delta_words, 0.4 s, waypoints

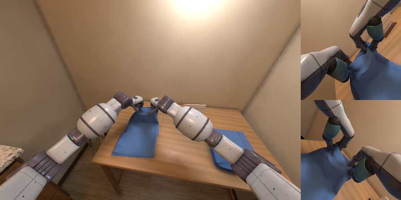R 38 571 658, 3 96 29, -32 -27 91, 0, tips 24 54 150, 32 73 154, 6 67 152. L -93 569 672, 0 97 24, -46 22 -86, 0, tips 24 -55 150, 31 -73 154, 6 -68 153. Base. Head 0 35. Camera 733, 0 58 81, 100 0 0

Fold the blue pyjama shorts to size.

R left 3 up 29 near 34 tipaway 5t502524489i498478492m500494497 L left 2 up 29 near 34 tipaway 5t501478490i498522491m500507497
